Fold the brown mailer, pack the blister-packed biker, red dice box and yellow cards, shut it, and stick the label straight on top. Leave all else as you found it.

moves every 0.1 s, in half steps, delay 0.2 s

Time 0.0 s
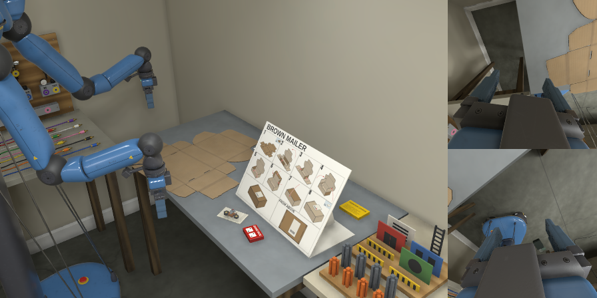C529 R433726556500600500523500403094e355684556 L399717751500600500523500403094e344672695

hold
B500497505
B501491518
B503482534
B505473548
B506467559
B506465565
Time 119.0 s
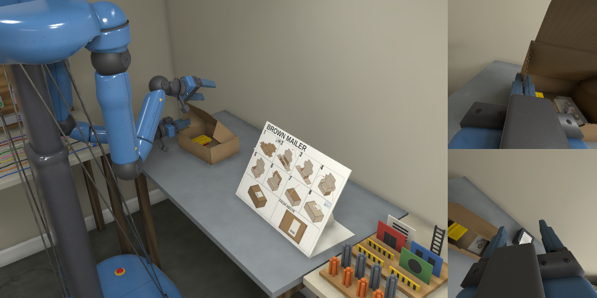C529 R472673680569543558563424482069e410698587 L446727719578504563563501422006e327696665

R467526571443474511500
R469538562446472513500
R469552552449470516500
R470568538455470515500
R469568519466476514500
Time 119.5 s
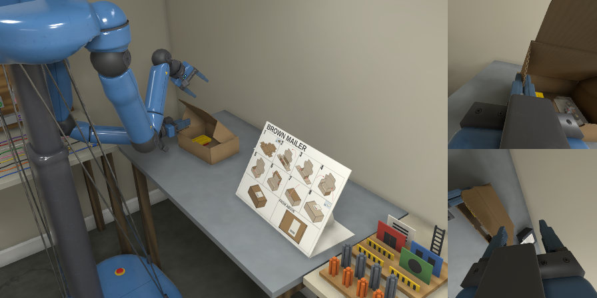C529 R463682699549577541567436538069e418691617 L446727719578504563563501422006e327696665

R470550496483488509500
R474536482492498507500
R476538479494500508500
R482544484491500511500
R490550490490500513500
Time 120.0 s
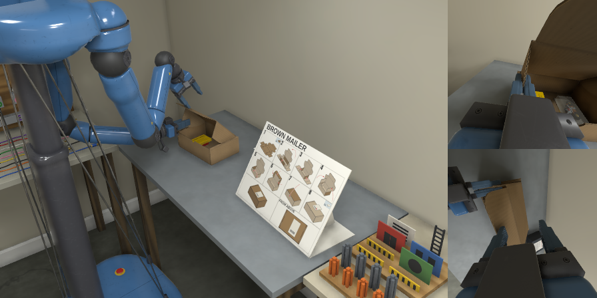C529 R456695699539587531566450556068e417690618 L446727719578504563563501422006e327696665

R498554496489500514500
R504556501489500514500
R512554507489500514500
R518548512489502514500
R525542517489502514500 L502496501500498500500
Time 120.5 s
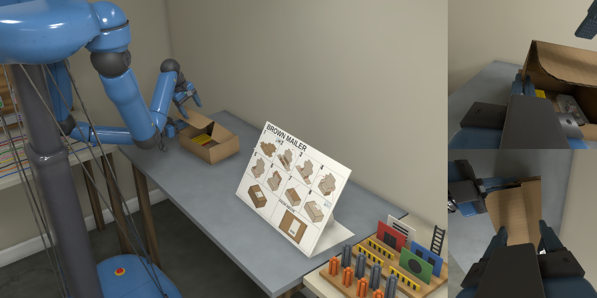C529 R455708698527593523571464560069e418691617 L446727719578504562562501422006e327696665

R530536524491500511500
R522516517496500505500
R501482498504500495500
R490454490511500486500
R494440495515502481500
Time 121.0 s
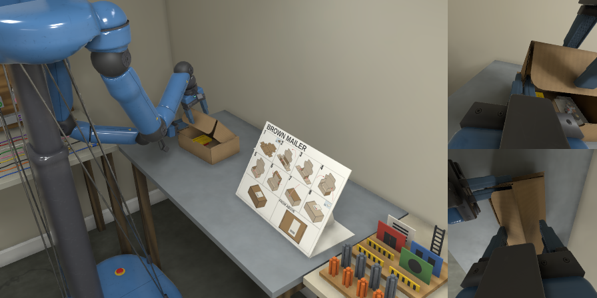C529 R459714702519597516574475563070e423687623 L446726720577504563563501422006e328697665

R505446504515502484500
R519468515511500489500
R522488517506500492500
R514496511
hold
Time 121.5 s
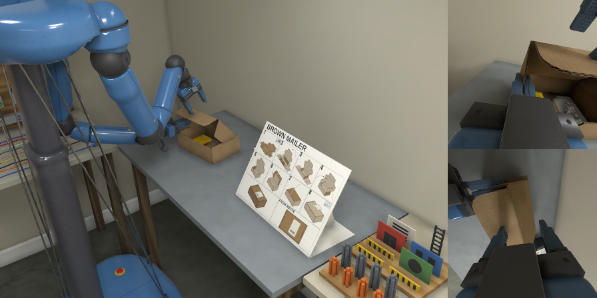C529 R461703703530592525570460559070e421688621 L446726719577504563563501423006e328697665

hold
hold
hold
L500502500500500500516
hold
hold
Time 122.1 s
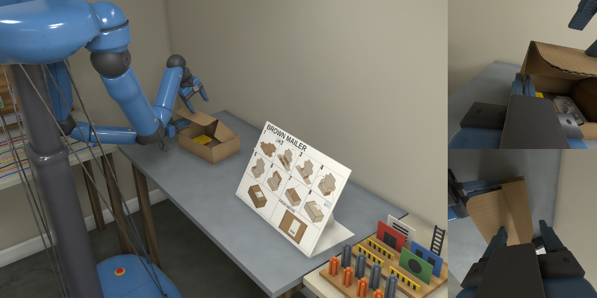C529 R462703704531591526570460559070e421688622 L446726719577504563563501423006e328697665

hold
hold
hold
L491498493
L470498476
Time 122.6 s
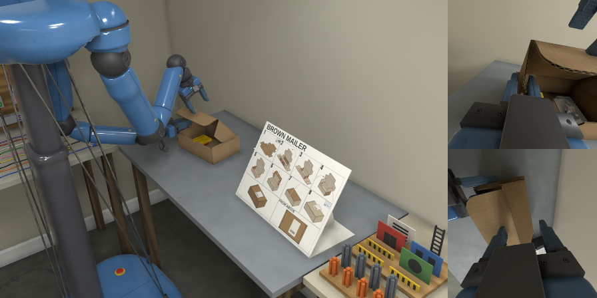C529 R462703704531591526570460559069e421688622 L446727719577504563563501423022e328697665

L456498465
L450498463
R498502499 L448490485500500500478
R497506498 L448476533500502500500
R495508496 L461466556499502502500
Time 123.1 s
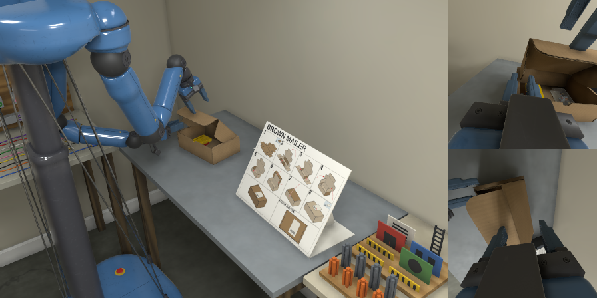C529 R462703704531591526570459559069e421688622 L436726712577504563563501422022e319695665

R494508495 L485462539496504505500
R494508495 L504460518492506507500
R495508496 L511464509492506507500
R497506498 L510470503495506503500
R497504498 L510474503496504502500
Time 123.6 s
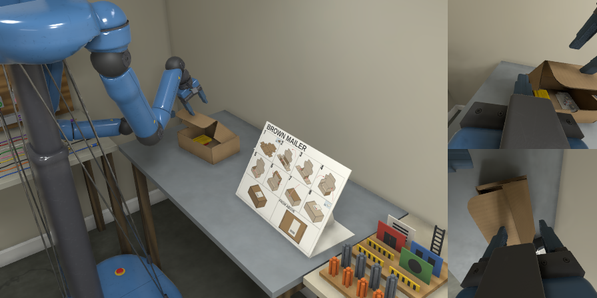C529 R460705703531591526570459559069e420689620 L431716721580509560560500420000e313692656

L509478502498504503500
R498502499 L509480505498504503500
R498504499 L510478503496504505500
R497504498 L513476503493506505500
R497504498 L518472504493506505500
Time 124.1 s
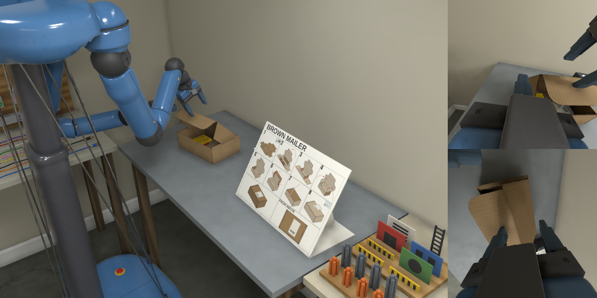C529 R460706702531591526570459559069e420689620 L433710722582514556557499418000e314692654

R497506498 L523466506492508507500
R495508496 L535462507489512511500
R494510495 L544458509486514512500
R494512495 L561470520480520515500
R495514493 L581488533474526523500
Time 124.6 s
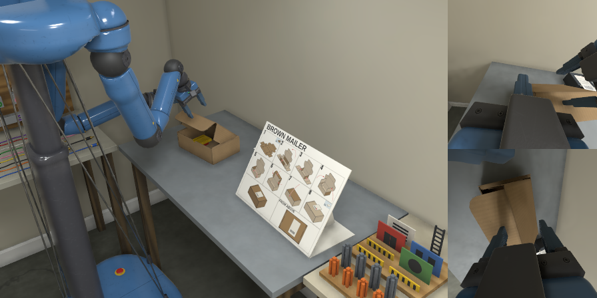C529 R458708701531591526570459559069e419690618 L442700724585526546549495413000e323695657

R497510495 L586516543473528525500
L581544546473526525500
R500502500 L571564546476524524500
L563574542477522523500
L555584536476522524500
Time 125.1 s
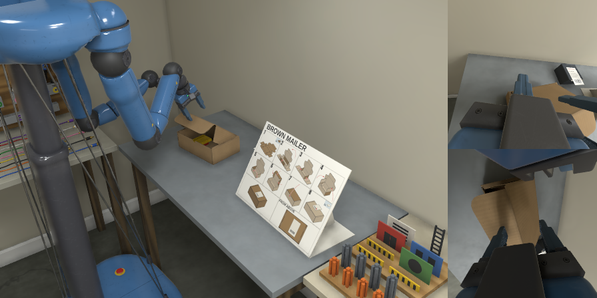C529 R458710700531591526570460559069e418691616 L463707735584552515529481406000e354696678

L550588530475522526500
L540586511473522527500
L527582491472524529500
L516576470475524529500
L510564436476524527500
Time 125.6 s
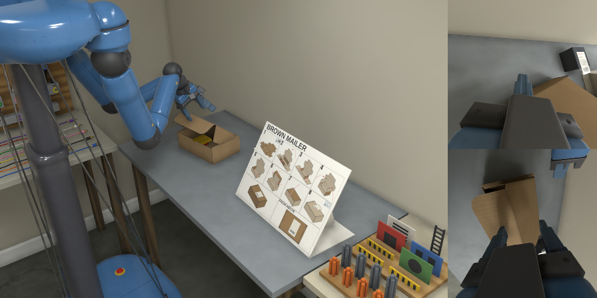C529 R458710700531591526570460559069e418691616 L476730741569570482514462408000e376686698

L502550420479520524500
L500526449489510514500
hold
hold
hold
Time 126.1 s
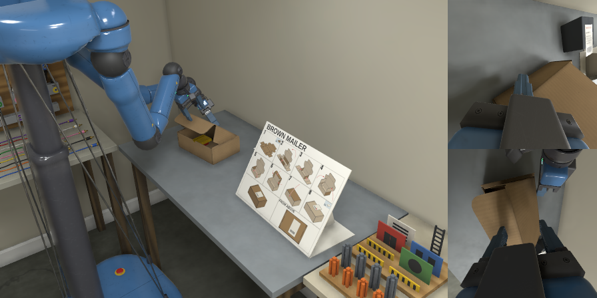C529 R458710700531591526570460559069e418691616 L478740728554576463509451413000e384680701

hold
R490514490494498508500 L497500498500498500500
R481528479488496516500 L494500495500496500500
R477532474485496516500 L492498494500496500500
R480532477487496513500 L492500494500496500500
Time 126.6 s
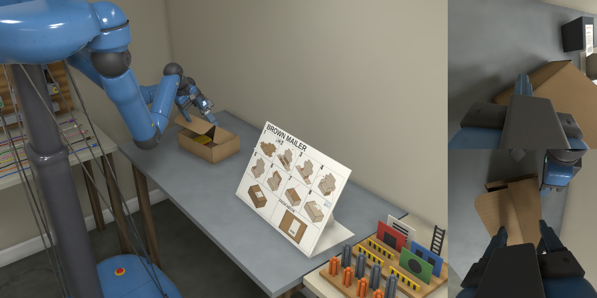C529 R455713698525594522571466561069e419691616 L477740727554576464510451413000e383681700

R493528489499498502500 L494500495
R508524503511498489500
R516520512510500487500
R519520518
R522520520495500506500
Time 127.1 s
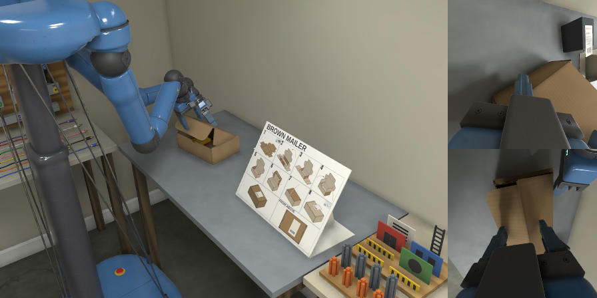C529 R455720696525594522570466563070e417693612 L476740727555576465512451413000e381683699

R522520520489500514500
R514520514491500511500
R506520505495500506500
R498520499
R497516498
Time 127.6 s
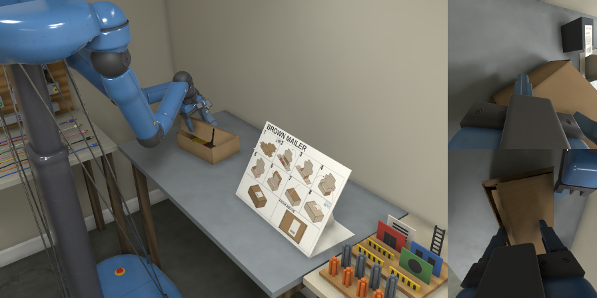C529 R458725700518597516572476565070e421690618 L476740727555576465512451414000e381683699

R494518495
R493518492498500503515
R489514489493500505500
R484510485491500508500
R483508486489500514500
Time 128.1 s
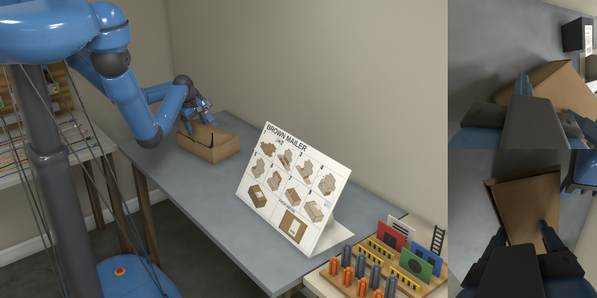C529 R457728699517597516572477565072e421690617 L476740727555576465512451413000e382683699

R487510490485500516500
R494514495485500516500
R495522493485500516500
R497528495484500518500
R498530499485502519500
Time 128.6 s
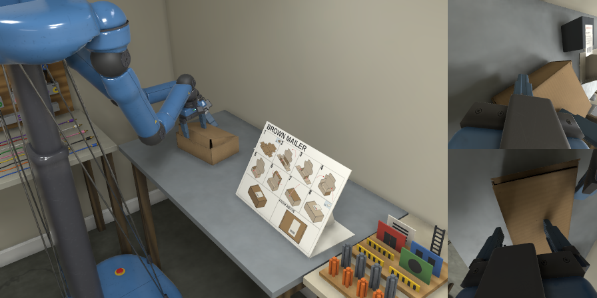C529 R454731696506600505574492567086e423689620 L476740726555576465512451413000e381683699

R498520499491502511500
hold
hold
hold
R501480498 L502470514
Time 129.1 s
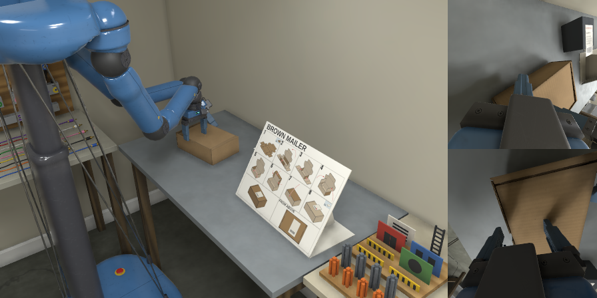C529 R454735696497600497575504566086e426686625 L476740727555576465512451413000e381683699

R501458498499500502460 L505440527
R500460500499500502460 L504426521
R498480499499500502460 L501430506
R500492500500500500460 L500456500
R500498500500500500464 L500486500
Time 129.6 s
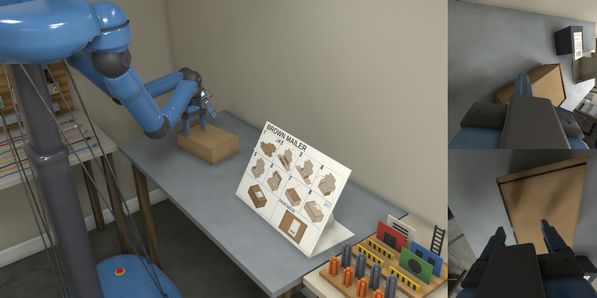C529 R454728696496600496575506566062e426685626 L476726731555576465512451413000e382682701

L500498500
hold
hold
hold
hold
